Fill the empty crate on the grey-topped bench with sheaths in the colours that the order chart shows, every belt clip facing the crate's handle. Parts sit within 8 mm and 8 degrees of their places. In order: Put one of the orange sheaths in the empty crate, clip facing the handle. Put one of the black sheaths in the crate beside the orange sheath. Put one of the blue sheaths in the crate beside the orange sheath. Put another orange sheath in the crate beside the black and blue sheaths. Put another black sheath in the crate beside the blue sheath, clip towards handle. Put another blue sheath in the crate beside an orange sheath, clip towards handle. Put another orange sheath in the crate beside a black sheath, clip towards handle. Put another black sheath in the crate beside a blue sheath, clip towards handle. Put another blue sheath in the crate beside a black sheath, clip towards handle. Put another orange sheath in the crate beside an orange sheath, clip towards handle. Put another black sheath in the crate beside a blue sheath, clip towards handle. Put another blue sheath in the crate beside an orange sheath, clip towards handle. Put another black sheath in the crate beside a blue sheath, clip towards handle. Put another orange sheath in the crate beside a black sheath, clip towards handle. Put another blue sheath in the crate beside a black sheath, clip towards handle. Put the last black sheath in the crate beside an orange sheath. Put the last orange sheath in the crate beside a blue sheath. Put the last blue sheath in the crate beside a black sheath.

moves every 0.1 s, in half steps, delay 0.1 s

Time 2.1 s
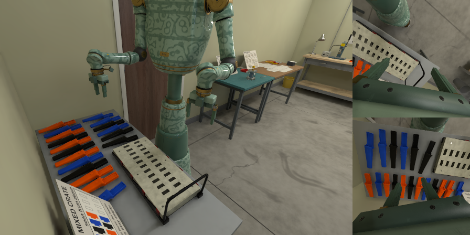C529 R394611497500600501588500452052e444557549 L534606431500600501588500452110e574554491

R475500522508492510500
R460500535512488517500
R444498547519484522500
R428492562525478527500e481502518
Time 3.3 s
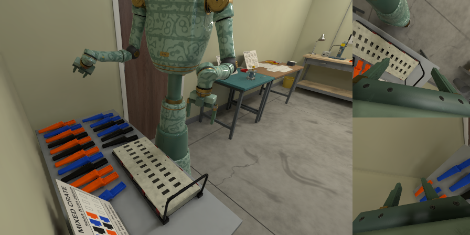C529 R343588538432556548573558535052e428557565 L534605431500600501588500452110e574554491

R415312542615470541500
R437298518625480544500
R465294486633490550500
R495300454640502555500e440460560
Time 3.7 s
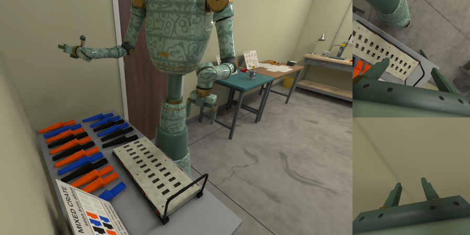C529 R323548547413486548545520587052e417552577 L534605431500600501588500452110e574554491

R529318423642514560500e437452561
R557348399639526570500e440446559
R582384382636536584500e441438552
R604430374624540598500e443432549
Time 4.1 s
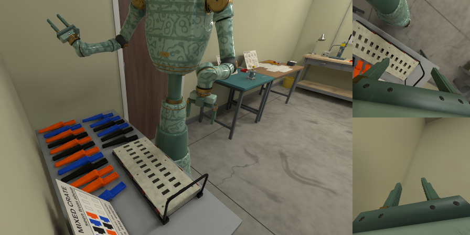C529 R328508532439421500560454565052e404543589 L534605431500600501588500452110e574554491

R615478379612542610500e444426545
R618522391600540623500e447422540
R612560413585532633500e452418533
R603592437572520641500e453414525
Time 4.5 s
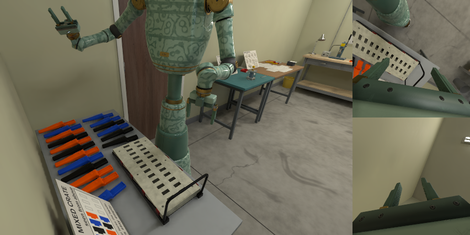C529 R352502506498423437599492507052e392528599 L534605431500600501588500452110e574554491

R588614465560508644500e456412520
R568630491547494647500
R543636517539480645500
R514634542535466641500
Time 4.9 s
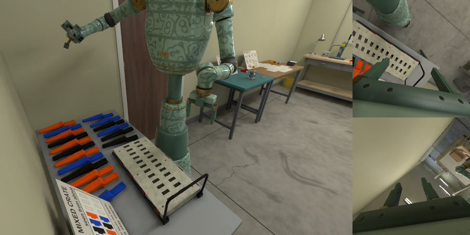C529 R371525497546486412554582515052e383510603 L534605431500600501588500452110e574554491

R488624560530452637500e471412491
R465608572525440628500e476422485
R443590577525430619500
R427566579525424608500e482422476
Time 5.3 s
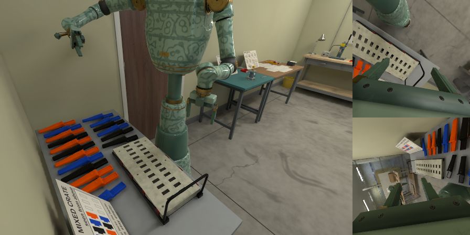C529 R369553509549558434450580533052e377492602 L534605431500600501588500452110e574554491

R415542576526418602500e483416470
R410522567529414590500
R407502554530414579500
R408488544531414571500e494440464
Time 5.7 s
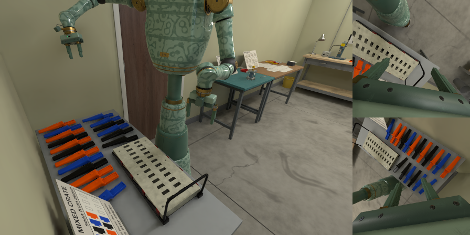C529 R351564525517594471401514490052e374476596 L534605431500600501588500452110e574555491

R413476531532416565500e496446465
R421468519533422557500e498454466
R429462507535426549500e500456462
R439460499532432541500e501462465
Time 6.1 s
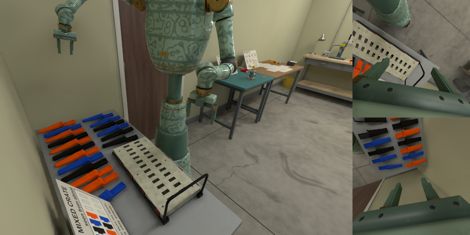C529 R331559532478597493430479431052e373465588 L534605431500600501588500452110e574554491

R447460491530440536500e502468468
R457464487527448532500e502474472
R465466486525454527500e503478475
R474472486521460521500e503482479
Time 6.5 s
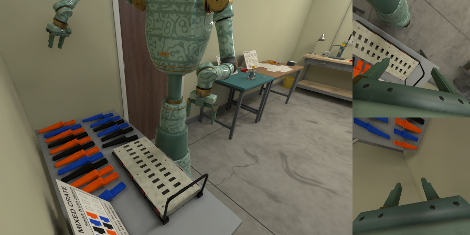C529 R319551530454589498477486404052e374458581 L534605431500600501588500452110e574554491

R482478487519468517500e503486484
R487482490514478513500
R492488494507486508500
R497494497503494503500
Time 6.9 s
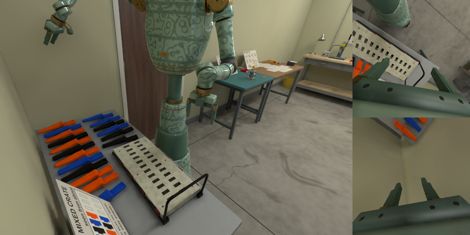C529 R315546527443582497503499400052e374454577 L534605431500600501588500452110e574554491

R498498499
hold
hold
R502500501
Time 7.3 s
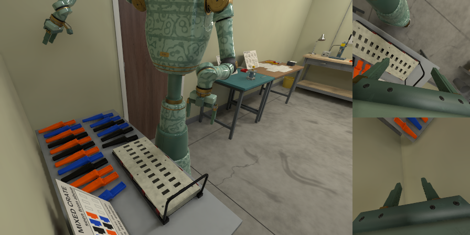C529 R314545527442581497506500400052e374454577 L534605431500600501588500452110e574554491

B500501502
B498505510
L502500501 B496512523
B495518535
B493524545
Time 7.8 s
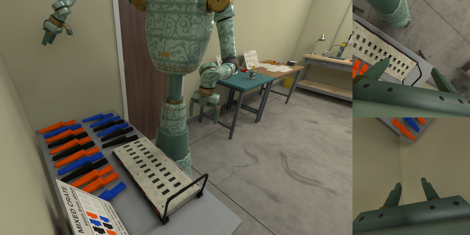C529 R316546520442581494509500400052e376454572 L540605432500600501590500456110e578554493

B490529555
B489532563
B488535569
B487538573
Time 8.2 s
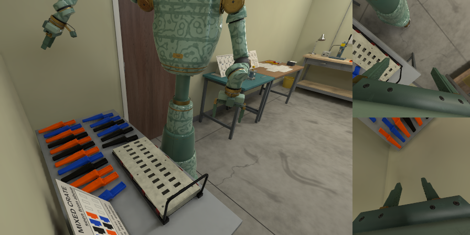C529 R337545487444581485525500403052e386454549 L572606438500600501596500471110e598554504

B486538574
B486538574
B487537571
B489533565
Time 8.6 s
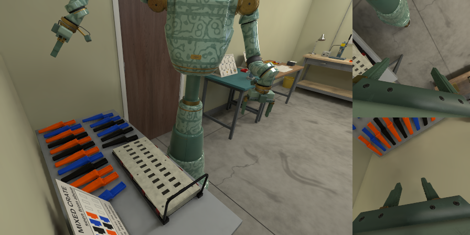C529 R372545449448581473546500411052e406454520 L612606454500600501600500493110e623554525

B490529558
B492526549
B494520538
B496514527
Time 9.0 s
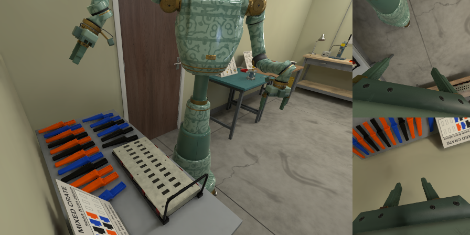C529 R405545426454581464562500421052e425454501 L640606474499600501599501511110e638554545

B498508515
hold
hold
hold
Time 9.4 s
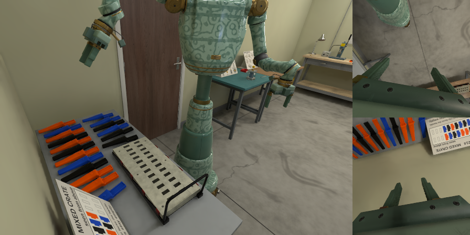C529 R416545420456581462566500425052e432454496 L648606480499600500599501517110e642554552

hold
hold
hold
R499504502 L500504500
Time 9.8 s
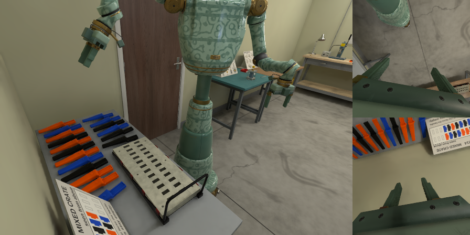C529 R415545420456581462566500425052e432454496 L647605480500600501599500517110e642554551

R497514501e504510495 L498512499e506512501
R498524499e507518494 L497522501e511522501
R502532501e506528496 L501532503e513532501
R502538501e504534495 L502540501e511536501
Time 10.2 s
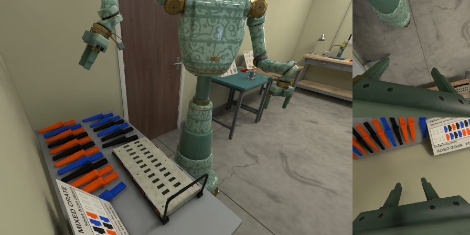C529 R414548420456581462566500425052e432456495 L647608480500600501599500517110e643557552

R502546501e502540495 L502548501e509538500
R500552500e503544493 L500550500e509536500
R498546499e502540495 L498544499e508536501
R500538500e503536499 L500538500e506536501
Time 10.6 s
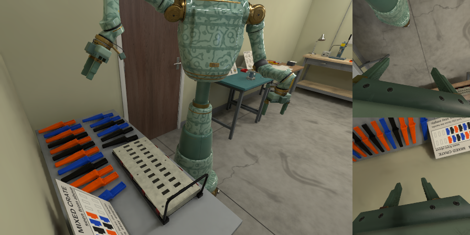C529 R415559420456581462566500425052e433465494 L647619480500600501599500517110e645565552

R501538503e501536498 L502540501e506536501
R501536503e501536498 L502538501e506536501
R500538500e501538498 L500538500e506536501
R500538500e501538498 L499538502e508536501
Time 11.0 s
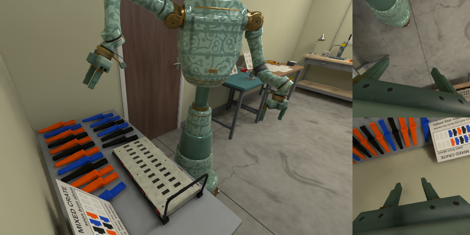C529 R415567420456581462566500425052e434473494 L647628480500600501599500517110e646573552

R500536500e503536499 L499536502e508536501
R500538500e501538498 L500538500e507538499
R500542500e502540496 L500542500e507538499
R499540502e501538498 L500540500e507536499
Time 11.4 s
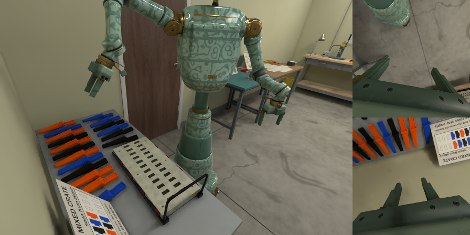C529 R415576420456581462566500425052e434482493 L647637480500600501599500517110e648581552

R500536500e500536500 L500536500e507536499
R500538500e501538498 L500538500e509536500
R499540502e501538498 L499540502e509536500
R499538502e501538498 L502538501e509536500
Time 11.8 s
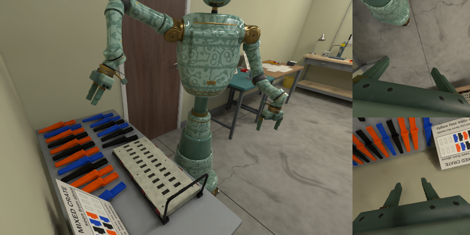C529 R415585420456581462566500425052e434490493 L647646480500600501599500517110e650589552

R500540500e501538498 L502540501e509536500
R502540501e502538496 L500540500e510536498
R502538501e501538498 L498538499e512534499
R500536500e501538498 L500538500e512534499
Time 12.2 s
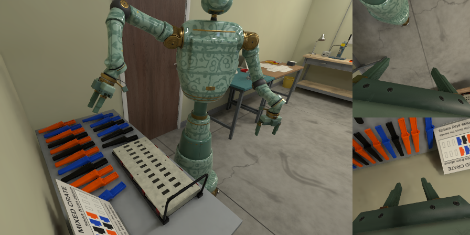C529 R415594420456581462566500425052e434499492 L647655480500600501599500517110e652597552

R499538502e501538498 L502538501e513532500
R500536500e501536498 L500534500e518530499
R500528500e502530501 L500526500e521528498
R500516500e502520501 L500518500e521518498
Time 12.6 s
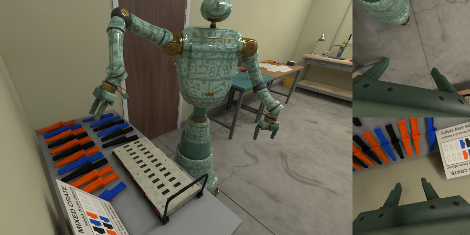C529 R415603420456581462566500425052e434507492 L647663480500600501599500516110e655605551

R501506503 Le517502497
hold
hold
hold
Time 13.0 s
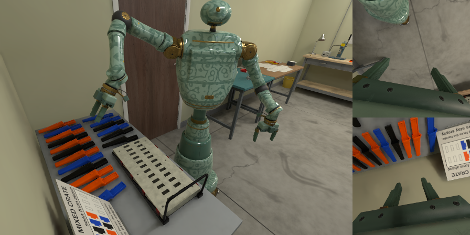C529 R415605420456581461566500425052e435509493 L647665480500600501599500517110e658606551

hold
R500500500
R500504500 L499504502
R500512500e502510496 L499512502e512502497
R500522500e502520496 L500522500e521508497
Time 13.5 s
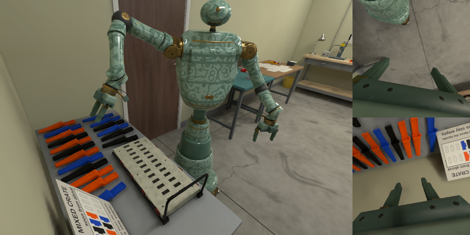C529 R415605420456581461566500425052e435510492 L647666480500600501599500517110e658607551

R500530500e501530498 L501530498e520520496
R500536500e501536498 L500538500e517528497
R500544500e500542496 L500546500e515532496
R500554500e496548494 L502552501e513534495
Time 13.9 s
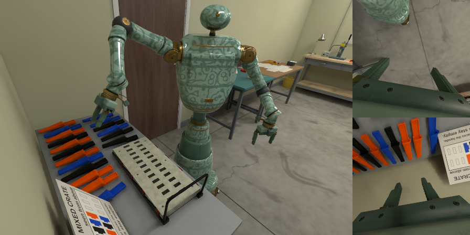C529 R415612420456581462566500425052e435516492 L647673480500600501599500517110e662610550

R500552500e496548494 L502550501e511534496
R500542500e497542497 L499544502e511532496
R499538502e499538497 L500538500e511532496
R499540502502500501500e500540496 L500540500e509534495
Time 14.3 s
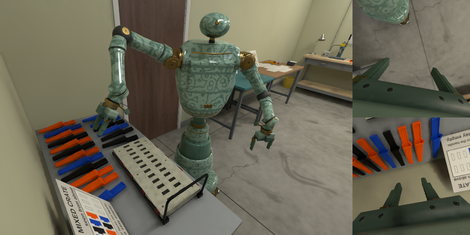C529 R415623420456581462566500425052e434526491 L647684480500600501599500517110e665618549

R500540500e500538496 L499538502e511534496
R500540500e499538497 L500538500e511532494
R500538500e499538497 L500540500e510532493
R502540501e499538497 L500540500e509534495
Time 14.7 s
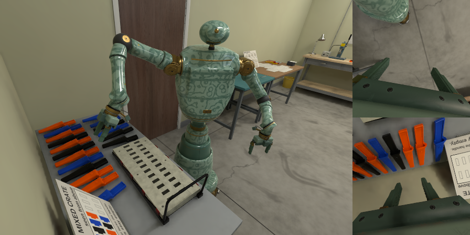C529 R415632420456581462566501425052e434535490 L647693480500600501599500517110e667625548

R502542501e499540497 L499542502e510534493
R500540500e499538497 L500540500502500501500e511534494
R500540500e499538497 L500538500e510534493
R500540500e499538497 L502540501e511532496
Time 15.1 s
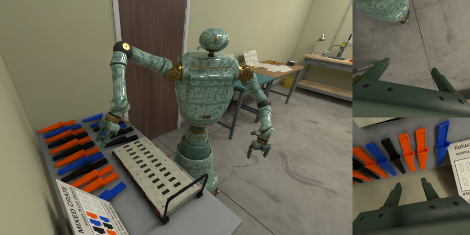C529 R415642420456581462566501425052e434543489 L647702480499600501599500517110e669633547

R499540502e499538497 L502540501e511532496
R499540502e499536497 L500540500e511532494
R500540500e499538497 L499540502e511530494
R500538500e499536497 L499540502e511530494
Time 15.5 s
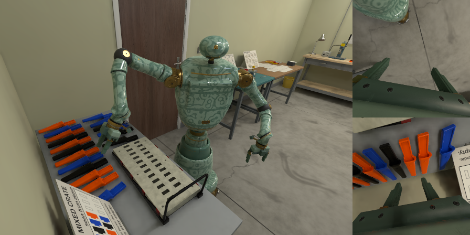C529 R415651420456581462566501425052e434552488 L647711480499600502599500517110e672640546

R500540500e499536497 L498540499e511530494
R500538500e499536497 L501538498e512528492
R499536502e499534497 L500536500e514526493
R499532502e500530500 L500532500e514524493
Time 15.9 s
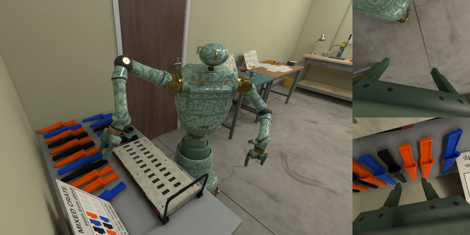C529 R415660420456581462566501425052e433560488 L647720480499600502599500517110e674647544

R500524500498500499500e504524502 L500526500498500499500e517520492
R500514500e504516502 L500516500e517510492
Re501508503 Le511500494
hold
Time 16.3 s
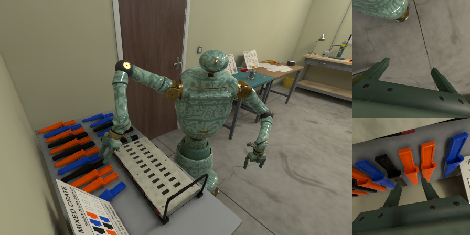C529 R415665420456581462566500425052e434565488 L647726480500600501599500517110e678651542

hold
L500500500
hold
R499502502
